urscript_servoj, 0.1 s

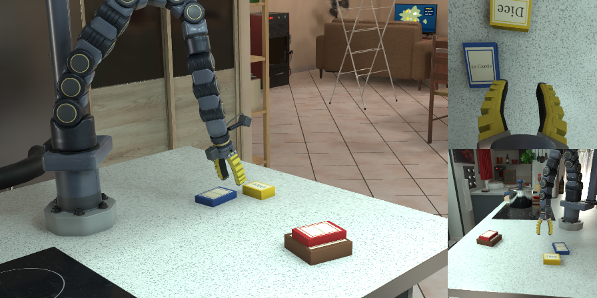R joints -4 12 -10 34 -65 -9 -139, 350 79 989, 21 21 -95, 70 -71 0, 41. Camera 422 -1361 1455, -6 96 -27, 100 5 -3
servoj([-0.0761, 0.2173, -0.1812, 0.5912, -1.1376, -0.1523, -2.4226])
rq_move(137)

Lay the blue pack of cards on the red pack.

servoj([-0.2183, 0.2222, -0.2763, 0.6245, -0.8900, -0.2124, -2.4716])
rq_move(20)
